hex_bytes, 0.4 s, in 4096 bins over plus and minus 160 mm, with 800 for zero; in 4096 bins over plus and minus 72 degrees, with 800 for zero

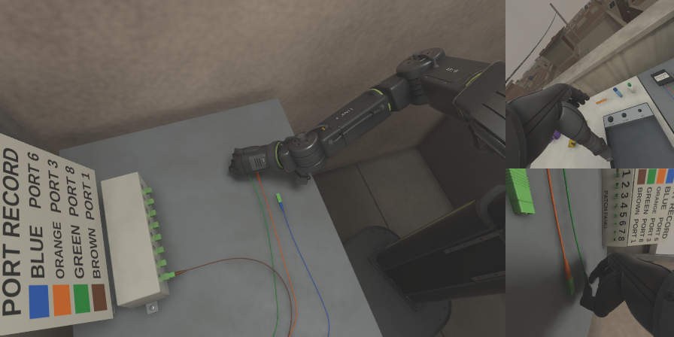R -6 731 375, -37 73 57, -87 -5 -50, 1, tips 14 29 90, 15 47 92, 5 38 53, -9 36 47, -18 35 43. L 198 269 -274, 0 100 0, 79 0 62, 81, tips 13 10 103, 18 -89 104, 3 -90 105, -11 -90 102, -24 -88 86. Base. Camera 744, 3 90 44, 100 -4 0

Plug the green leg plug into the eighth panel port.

77D8D27856C581B69FFE880080080080080080080080080D8027FD81A80A7F4808800800800800800800000800800800800800800800800800800800800800800800800800800
